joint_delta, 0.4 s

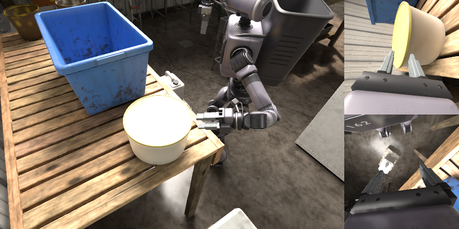R joints 138 1 -86 83 -42 98 -93, 275 48 272, 0 0 -100, 0 100 0, 94. L joints 129 138 -80 94 -65 73 -135, 201 681 178, 97 3 -26, -25 -1 -97, 41. Torso joints 384. Camera 206 1217 774, 14 -67 -73, -97 -23 2

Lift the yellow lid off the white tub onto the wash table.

R501500500499500501500500 L527490444507476462498500
